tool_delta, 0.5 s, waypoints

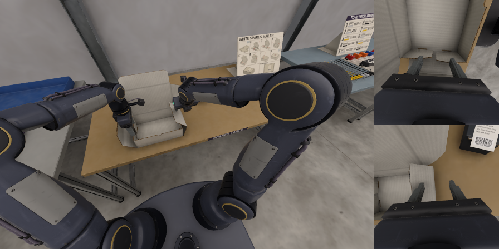R -22 470 482, -15 87 48, 96 0 29, 64. L -281 513 380, 0 100 0, 29 0 -96, 68. Base. Head -18 52. Camera 598, 0 79 62, 100 0 0

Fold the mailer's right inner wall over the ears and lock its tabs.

R484461528500500500503 L500502511500500500501 B500500500
